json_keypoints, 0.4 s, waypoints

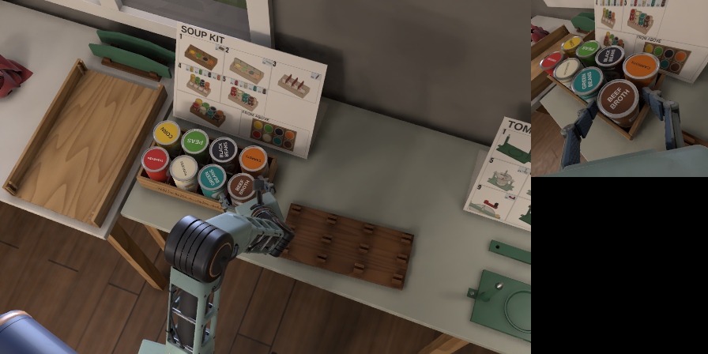R 529 50 102, 57 49 -66, 65 -76 0, 97. Camera -12 -242 1575, 37 15 -92, 26 -96 -6
{"arm": {"points": [461.2, -8.4, 181.4, 491.1, 94.7, 102.0, 567.3, 6.0, 101.6]}}

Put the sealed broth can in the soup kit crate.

{"arm": {"points": [435.0, -30.2, 240.8, 464.8, 72.9, 161.3, 541.1, -15.8, 161.0]}}
